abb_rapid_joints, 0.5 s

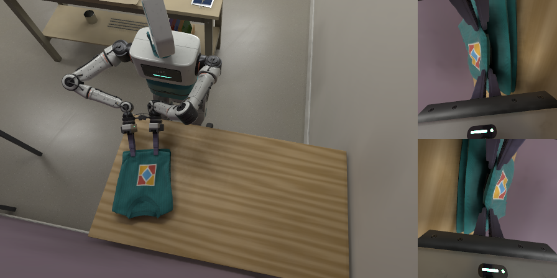R joints 75 49 -108 130 -3 -63 4, 511 -104 75, 83 29 -47, 45 13 88, 7. L joints 98 -7 -126 112 41 -101 54, 477 17 76, 86 19 -47, -45 -13 -88, 7. Torso joints 322. Base. Camera 871 404 1384, -38 -8 -92, -21 98 0
T_ROB_R: MoveAbsJ [74.7,49.3,-107.5,130.0,-3.0,-62.7,4.5], vmax, fine, tool0;
T_ROB_R: g_MoveTo 7.4;
T_ROB_L: MoveAbsJ [98.0,-7.3,-125.5,112.5,40.8,-101.3,54.2], vmax, fine, tool0;
T_ROB_L: g_MoveTo 7.0;
Set_torso [321.9];
Set_base [0.0,0.0,0.0];

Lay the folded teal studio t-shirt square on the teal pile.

T_ROB_R: MoveAbsJ [72.6,50.8,-108.3,132.4,-6.1,-64.2,5.1], vmax, fine, tool0;
T_ROB_R: g_MoveTo 7.3;
T_ROB_L: MoveAbsJ [96.2,-9.1,-125.5,113.1,41.0,-103.9,56.0], vmax, fine, tool0;
T_ROB_L: g_MoveTo 4.5;
Set_base [-0.2,0.0,0.0];
